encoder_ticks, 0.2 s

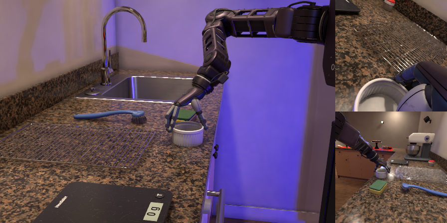R joints 95 84 -123 133 -151 54 -77, 409 -281 43, 11 24 -96, 91 -42 0, 81, tips 12 -14 102, 18 88 105, 3 87 105, -11 88 102, -23 85 87. Torso joints 722. Camera 1009 491 376, -55 -79 -28, -82 57 1
3132,3001,645,3562,325,2666,1174,81,12,-14,102,18,88,105,3,87,105,-11,88,102,-23,85,87,722

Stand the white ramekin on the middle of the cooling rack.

3131,3001,645,3562,325,2665,1174,73,13,-2,105,18,86,105,3,89,105,-11,84,102,-23,85,88,722
